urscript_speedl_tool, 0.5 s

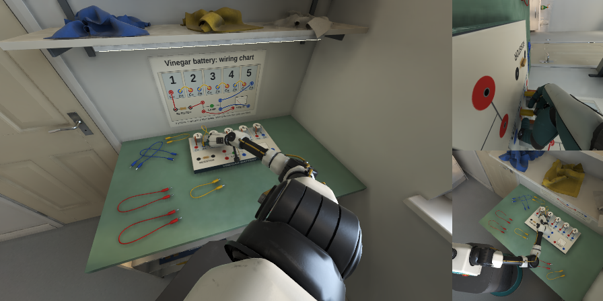R -78 604 661, -31 61 73, -95 -17 -26, 11, tips 18 28 107, 18 66 108, 6 43 73, -10 40 65, -21 39 58. Base. Head -50 45. Camera 1503, 0 71 70, 100 -1 0

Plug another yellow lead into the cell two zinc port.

speedl(in_tool([-0.018, 0.009, -0.068, 0.00, 0.00, 0.00]), a=5)
rq_move(224)
set_thumb([0.000, 0.003, -0.002])
set_index([0.001, -0.002, 0.000])
set_middle([0.000, 0.000, 0.002])
set_ring([0.000, 0.000, 0.002])
set_little([-0.001, 0.000, 0.002])
set_base([0.000, 0.000, 0.000])
set_head([0.00, 0.00])
